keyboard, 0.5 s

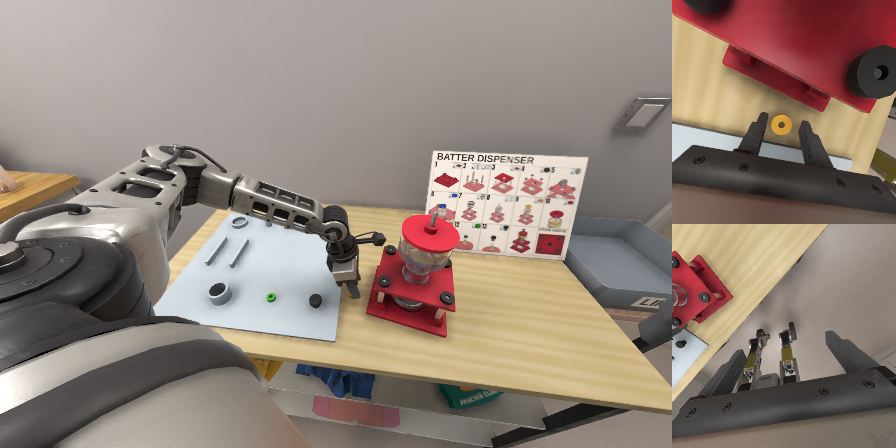R 338 202 60, 0 100 0, 78 0 -63, 110. L 52 491 352, 28 96 -3, -10 0 -99, 44. Base. Head 39 39. Camera 531, 0 63 78, 100 0 0

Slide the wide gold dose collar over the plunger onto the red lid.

L> a7 f19 w1
